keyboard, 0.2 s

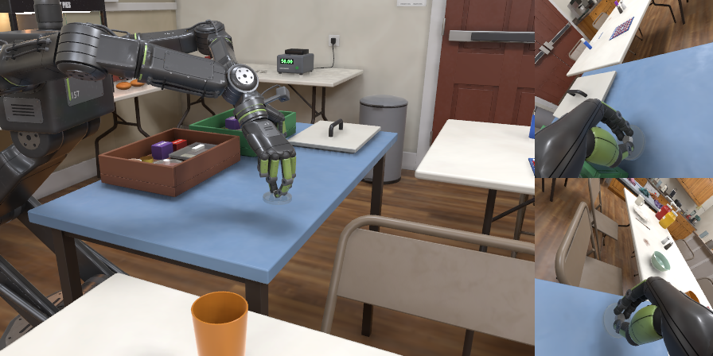R 18 350 910, -1 100 -2, 63 -1 -78, 6, tips 15 36 124, 24 55 126, 6 58 125, -10 40 59, -21 39 54. L 8 374 1300, 0 100 0, -95 0 -32, 6, tips 15 -36 124, 24 -56 125, 5 -59 125, -10 -40 60, -21 -39 54. Base. Camera 417, 0 34 94, 100 1 0

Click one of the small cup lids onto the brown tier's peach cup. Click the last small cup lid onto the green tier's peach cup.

R> a38 r27 w18 q10 x6 little 0 1 -1 L> a2 r24 x6 little 0 -1 -1
